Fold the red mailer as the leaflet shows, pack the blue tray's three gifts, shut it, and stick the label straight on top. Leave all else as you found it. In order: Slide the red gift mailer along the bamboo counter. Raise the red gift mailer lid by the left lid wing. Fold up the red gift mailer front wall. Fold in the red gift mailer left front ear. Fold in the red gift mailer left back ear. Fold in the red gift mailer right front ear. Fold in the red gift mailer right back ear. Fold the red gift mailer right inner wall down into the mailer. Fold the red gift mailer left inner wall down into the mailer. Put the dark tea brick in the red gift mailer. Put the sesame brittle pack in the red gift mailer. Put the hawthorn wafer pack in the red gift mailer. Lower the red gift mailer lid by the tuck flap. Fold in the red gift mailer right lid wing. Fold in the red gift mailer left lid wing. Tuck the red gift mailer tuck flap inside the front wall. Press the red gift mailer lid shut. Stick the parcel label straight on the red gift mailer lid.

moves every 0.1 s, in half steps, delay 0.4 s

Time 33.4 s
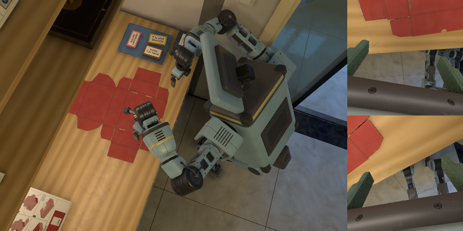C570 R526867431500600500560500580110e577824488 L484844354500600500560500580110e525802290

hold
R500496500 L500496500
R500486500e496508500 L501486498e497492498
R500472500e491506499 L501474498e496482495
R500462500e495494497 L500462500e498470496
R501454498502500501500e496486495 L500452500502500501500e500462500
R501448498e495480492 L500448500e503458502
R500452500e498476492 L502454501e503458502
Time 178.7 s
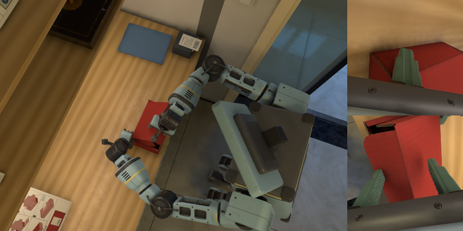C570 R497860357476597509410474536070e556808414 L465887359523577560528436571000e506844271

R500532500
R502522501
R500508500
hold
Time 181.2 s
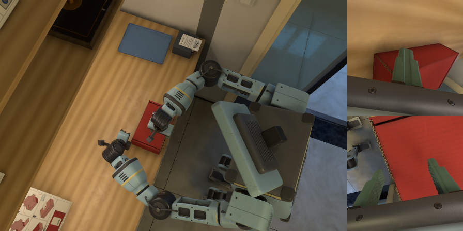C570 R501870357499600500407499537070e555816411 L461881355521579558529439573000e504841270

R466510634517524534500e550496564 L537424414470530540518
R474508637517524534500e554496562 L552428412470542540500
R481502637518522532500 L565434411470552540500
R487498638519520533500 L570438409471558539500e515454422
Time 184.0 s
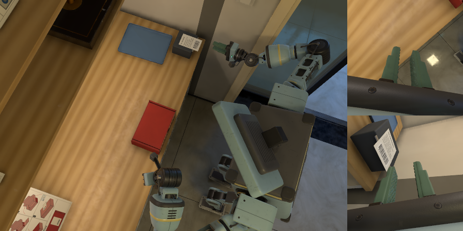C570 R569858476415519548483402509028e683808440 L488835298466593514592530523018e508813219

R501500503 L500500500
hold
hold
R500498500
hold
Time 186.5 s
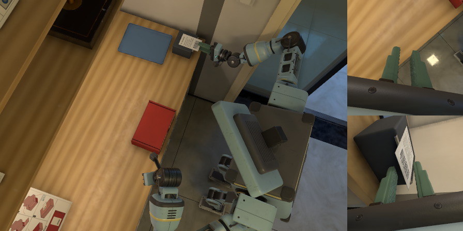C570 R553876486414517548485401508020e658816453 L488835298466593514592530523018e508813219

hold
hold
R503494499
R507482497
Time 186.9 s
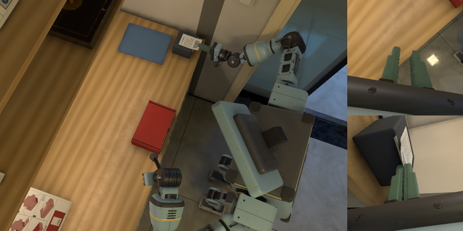C570 R553876486414516548485401507000e658816453 L488835298466593514592530523018e508813219

R511468493
R516460489
R522454488
R526448485
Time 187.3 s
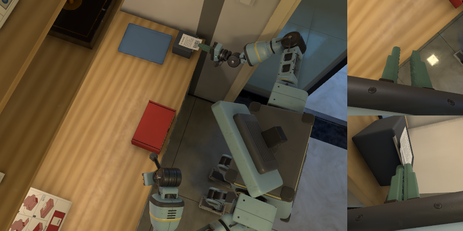C570 R553875486414517548485401508000e658815453 L488835298466593514592530523018e508813219

R528444485e557490469
R530440481e557490465
R527440475e553490464
R520450463500498500500e540486470
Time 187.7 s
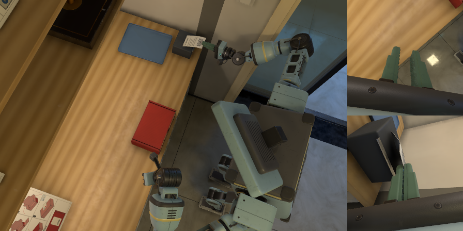C570 R557866484414517548485402509000e667813450 L488835298466593514592530523018e508813219

R493476435500496500500e509486494
R464504407500494500500e471500520
R433510400500492500500e441514541
R411506405500492500500
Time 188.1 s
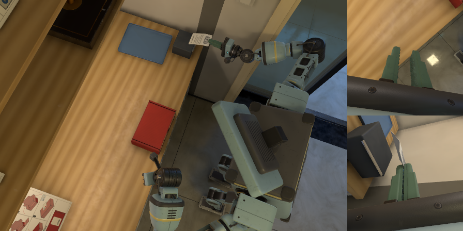C570 R563854480414517548485402509000e679811442 L488835298466593514592530523018e508813219

R399500409502492501500
R397500412500492500500
R396498414500492500500 L500500500
R396496414500492500500
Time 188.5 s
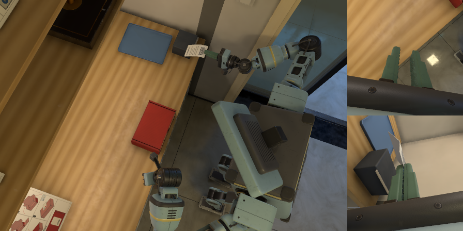C570 R554852459412518544484402508000e675810445 L488835298466593514592531523018e508813219

R403498409500492500500e356520512
R413500401500492500500e357516499
R426500395500492500500e366520485
R437504386500492500500e371526472
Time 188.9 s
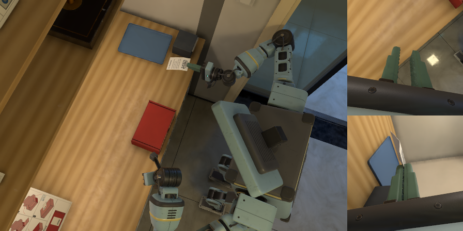C570 R531852439409517539484401506000e646816456 L488835298466593514592531523018e508813219

R449508377500492500500e376530461
R460508371500492500500e379530448
R465512370500492500500e384534437
R468508377500492500500e398532432
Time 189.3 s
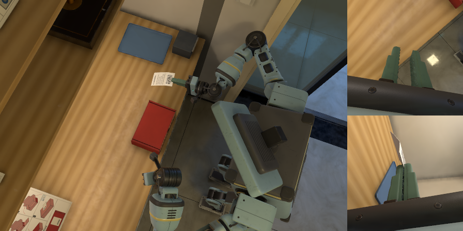C570 R512852417407517533484402506000e615821456 L488835298466593514592530523018e508813219

R482506423500494500500e440520453
R494500475
hold
hold
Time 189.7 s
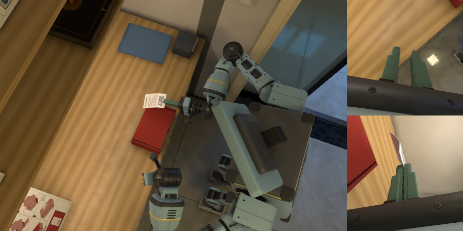C570 R504854388405517527483402505000e588828445 L488835298466593514592530523018e508813219

hold
hold
hold
R498502499
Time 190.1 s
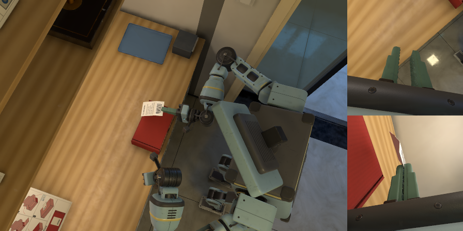C570 R502854382405517526483401504000e581830439 L488835298466593514592531523018e508813219

hold
hold
hold
B500501499
B499505496
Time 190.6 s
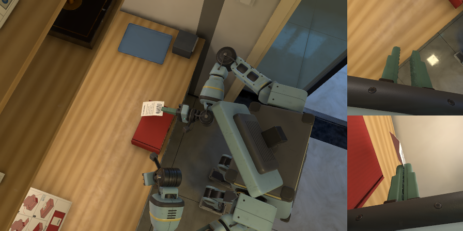C570 R502854382405517526483401504000e581830439 L488835298466593514592530523018e508813219

B498511491
B497517486
B496521482
B495525478
B495529475
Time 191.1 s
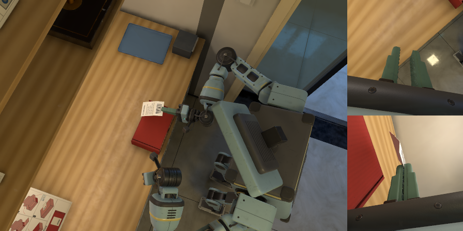C570 R502855382405517526483402505000e581831438 L488835298466593514592531523018e507813218

B494532473
B494534472
B494536471
R500500500 B494536470
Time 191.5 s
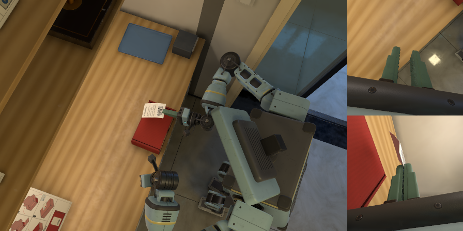C570 R504855379407517531484402505000e586831431 L486835296467593516594531518018e500813216

B494534470
B494532472
B495530475
B495527477
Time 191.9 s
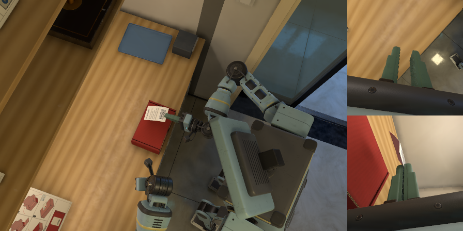C570 R507855373410517539484401507000e593831419 L481835292468593519595531510018e489813211

B496523481
B497518485
B497513489
B498507494
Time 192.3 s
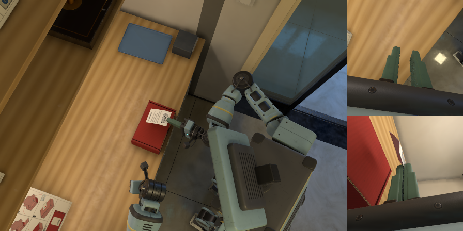C570 R509855368413517547485401508000e599831406 L476835290470593522595531501018e477813208

hold
hold
hold
hold
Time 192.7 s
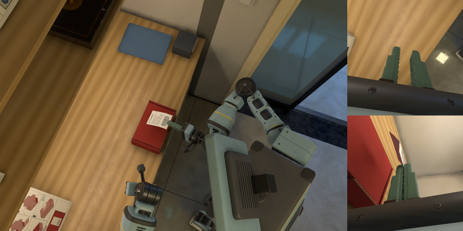C570 R510855365416517551485402509000e601831399 L473835288471593523595530497018e470813207

hold
R490530508500498500500 L509512546501506494500
R482558517 L519524594503514488500
R483560520 L522530613502516485500
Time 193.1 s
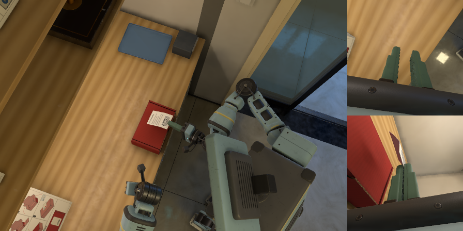C570 R510855365416517551485402509000e601831398 L473835289471593523595530496018e470813207

R488548511500498500500e499516494 L521528610502514485500
R493540503e499512494 L522528608502514485500
R494534501e497514493 L522528608504516486500
R494526506 L521526610504516486500
